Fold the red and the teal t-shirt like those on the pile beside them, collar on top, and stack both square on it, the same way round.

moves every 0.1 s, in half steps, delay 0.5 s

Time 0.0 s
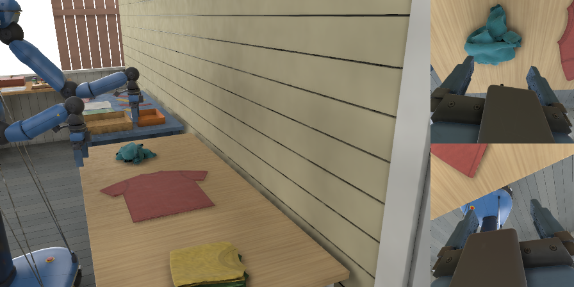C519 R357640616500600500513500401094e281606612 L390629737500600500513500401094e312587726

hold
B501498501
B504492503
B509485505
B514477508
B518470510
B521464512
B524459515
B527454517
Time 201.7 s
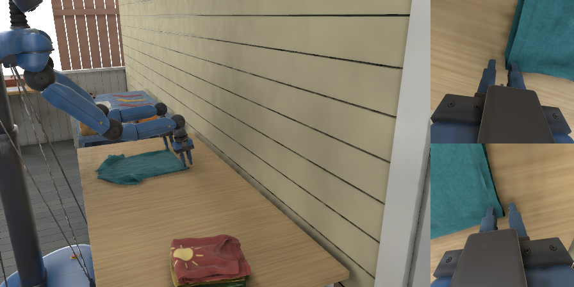C519 R458681702519598508590480539024e379619656 L429681769519598508411521461024e341621740

R497480497502506499508 L496480500499492498508
R493460494504514500500 L492460501499484496500
R489450487506522500500 L481452501496478495500
R481452479509530501500 L470452501493470494500
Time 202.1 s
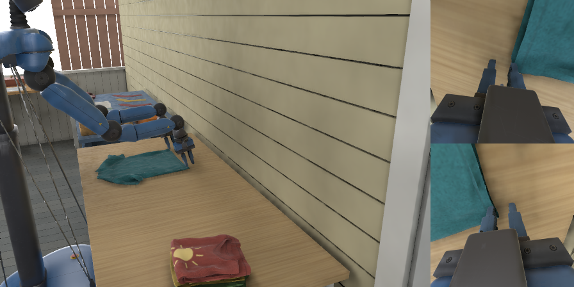C519 R460681703522597509589476539024e378619656 L430681769522597510411524461024e341621740

R475464475510532503500 L466464500493468494500
R473478474510532503500 L462478496492468495500
R469486469509532501500 L456486491492468495500
R464486463508532503500 L449486490492468497500
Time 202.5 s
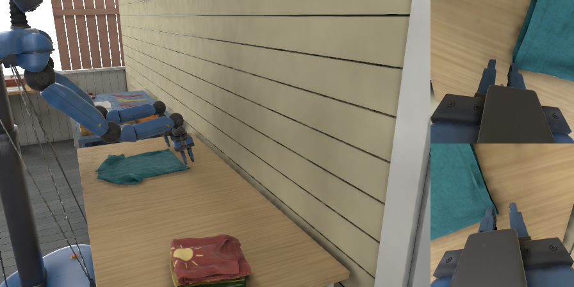C519 R459675702523597510592475531032e376622654 L429675770523597511415525453024e338624740

R458484458508532503500 L441484486492468497500
R453484456510532503500 L434484485492468495500
R450488453510532503500 L430488484492468495500
R450490453508532503500 L430490484492468497500
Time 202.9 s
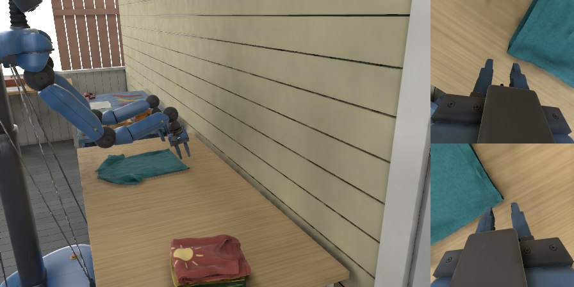C519 R453668696525596511597475506032e370628649 L421668769525596511431526433032e330629738

R451492457508532503500 L432494486492468497500
R452496461508532503500 L435496487492468497500
R453498462508532503500 L437498486492468497500
R456500464510532503500 L437500486492468497500
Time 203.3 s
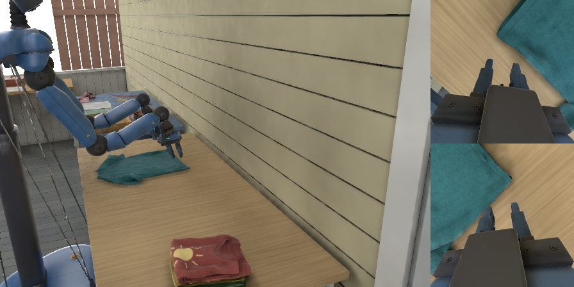C519 R443664687526596512595477480032e360635643 L407664766526596511451523416032e319636735

R455500466510532503500 L436500484492468497500
R455500468508532505500 L436500484490468497500
R455502468508532505500 L436502484490468495500
R455504468508532505500 L436504484490468495500
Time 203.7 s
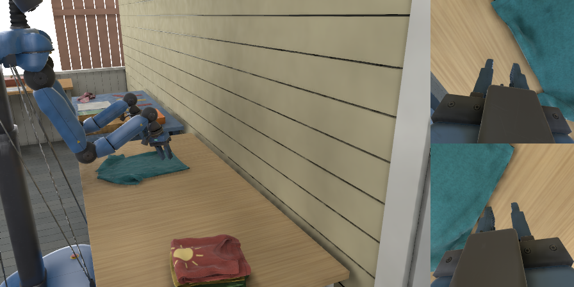C519 R432663677527596512587481455032e350639636 L392663763527596512474519405032e306641731

R455504468508530505500 L434504485490470497500
R454504471508530503500 L434504485492470497500
R454506471508532503500 L431506484492468497500
R454508471508532505500 L434508485490468497500
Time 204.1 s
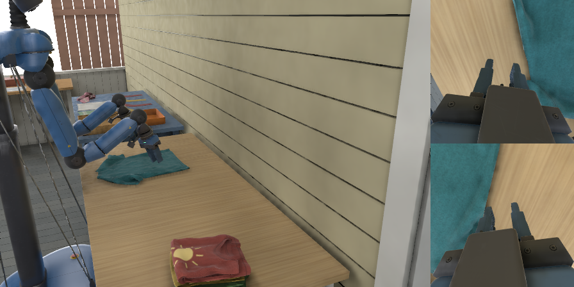C519 R424663670527595512576486436032e343642632 L379663760527596513496514401032e297643728

R463508478508524503500 L448508488493474498500
R475506486505516502500 L462506491496484500500
R488504492501508502500 L481504495497492499500
hold
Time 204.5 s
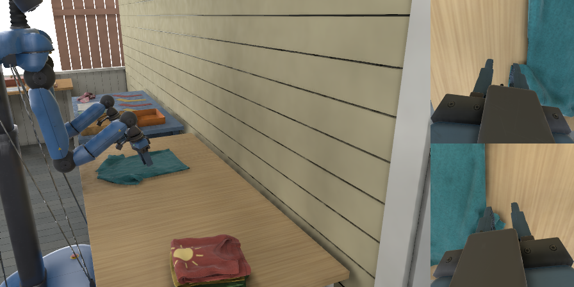C519 R412664662527595512556494417032e329644626 L363664756527596512524506403032e278644721

R500500500500500500500
hold
R500500500
R497504499499494503500 L498502494499502503500
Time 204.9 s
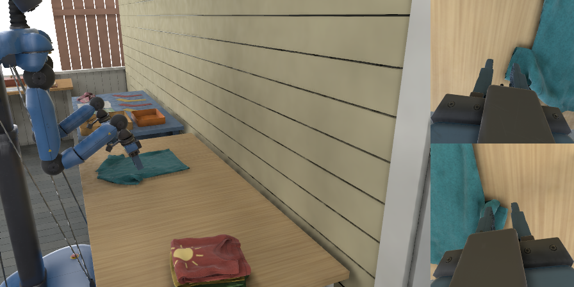C519 R405665658527595512541500409032e323644623 L352665753526596512540500408032e269643717

R493508498497486503500 L496508489500504504500
R491514499494476507500 L494514485498504505500
R489520498492470507500 L491518482497504508500
R488520496494468507500 L490520480497506508500
